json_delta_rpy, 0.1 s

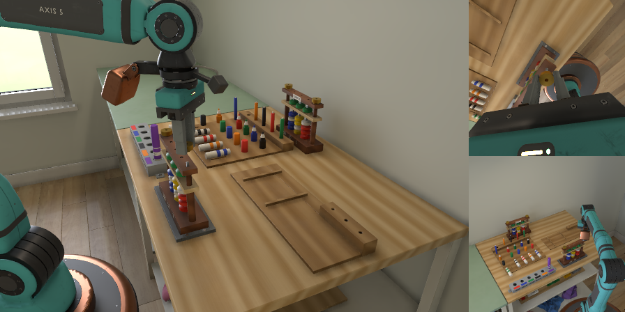R 399 -265 970, 0 0 -100, -79 -61 0, 26. Base. Camera 135 -838 1258, 49 74 -45, 83 -56 -1

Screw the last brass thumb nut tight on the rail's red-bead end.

{"arm": {"position": {"x": 0.2, "y": 0.3, "z": -2.2}, "grip": 0.00}}
